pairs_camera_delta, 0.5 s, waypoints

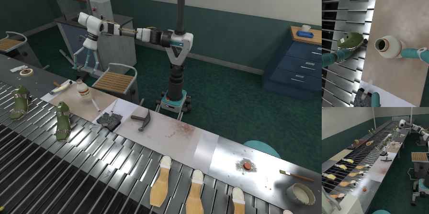R -515 -255 1039, -42 83 36, 61 -4 79, 98, tips 0 -55 200, 49 28 199, -47 28 199. Base. Camera 1631, 2 -68 -73

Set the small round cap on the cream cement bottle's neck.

position x=-2 y=+0 z=+0 rotation rx=-0.3 ry=+0.2 rz=+0.3 grip=-1 index index_x=+0 index_y=+0 index_z=+0 middle middle_x=+0 middle_y=+0 middle_z=+0 | base forward=+34 left=+26 turn_left=+4.9
